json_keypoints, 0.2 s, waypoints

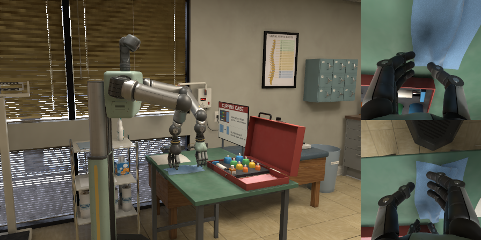R 358 -9 51, 0 0 -100, -43 90 0, 26, tips 0 -22 145, 23 20 146, 0 21 146, -23 21 147. L 516 62 49, 1 0 -100, -41 91 0, 26, tips 0 23 145, 23 -21 147, 0 -21 146, -23 -21 147. Base. Camera 464 -1827 631, -4 99 -15, 100 4 0
{"right": {"points": [358.6, -9.4, 170.5, 367.9, -30.0, 50.4, 348.4, 11.5, 50.6], "thumb": [0.0, -22.4, 144.9], "index": [23.0, 20.3, 146.4], "middle": [0.0, 21.2, 146.4], "ring": [-23.0, 20.8, 146.5]}, "left": {"points": [515.5, 62.1, 169.0, 506.9, 83.2, 48.9, 526.0, 41.2, 49.0], "thumb": [0.0, 22.8, 144.9], "index": [23.0, -20.7, 146.8], "middle": [0.0, -21.0, 146.2], "ring": [-23.0, -20.8, 146.7]}, "base": [0.0, 0.0, 0.000]}

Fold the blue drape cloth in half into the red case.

{"right": {"points": [354.9, -2.7, 159.6, 363.1, -20.3, 39.7, 346.9, 13.4, 39.5], "thumb": [0.0, -17.3, 144.9], "index": [23.0, 16.3, 146.4], "middle": [0.0, 17.2, 146.4], "ring": [-23.0, 15.9, 146.5]}, "left": {"points": [514.9, 64.6, 158.9, 508.0, 81.9, 38.9, 523.6, 47.6, 39.0], "thumb": [0.0, 17.8, 144.9], "index": [23.0, -15.6, 146.8], "middle": [0.0, -17.0, 146.2], "ring": [-23.0, -15.7, 146.7]}}
